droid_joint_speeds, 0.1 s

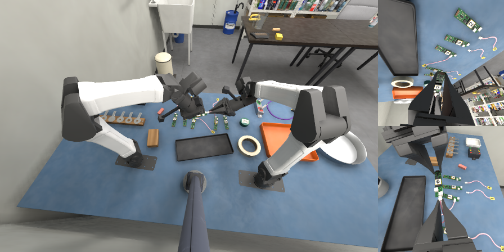R joints 20 10 113 47 38 89, 312 -34 143, -17 78 -60, 92 35 19, 7. L joints 52 -8 112 47 94 -22, 275 68 134, 35 -34 -87, 91 34 23, 19. Camera -92 11 631, 53 8 -84, 15 -99 0

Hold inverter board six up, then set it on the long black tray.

[0.00, 0.00, 0.00, 0.00, 0.00, 0.00, 1.00, 0.00, 0.00, 0.00, 0.00, 0.00, 0.00, 0.88]
